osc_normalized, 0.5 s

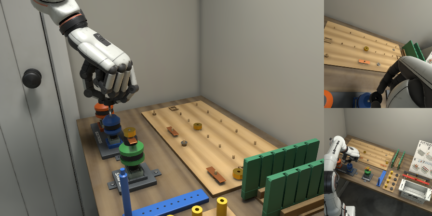R 513 -55 987, -9 14 -99, 57 -80 -16, 10, tips 25 44 155, 25 87 157, 9 64 89, -14 61 79, -31 59 72. Camera 155 -610 1228, 65 66 -38, 69 -72 -5

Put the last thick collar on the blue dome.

[0.002, 0.004, -0.016, 0.000, 0.000, 0.000, 1.00, 0.000, 0.000, 0.000, 0.000, 0.000, 0.000, 0.000, 0.000, 0.000, 0.000, 0.000, 0.000, 0.000, 0.000, 0.000]
